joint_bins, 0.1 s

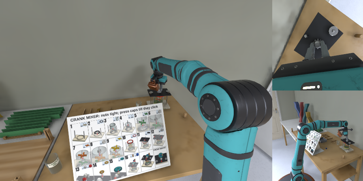R joints -14 10 89 -12 70 -133, 789 133 958, 24 -14 -96, -51 -86 1, 21. Base. Camera -66 252 1393, 88 6 -47, 7 -100 -1

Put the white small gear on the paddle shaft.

128 128 128 128 128 128 74 128 128 128
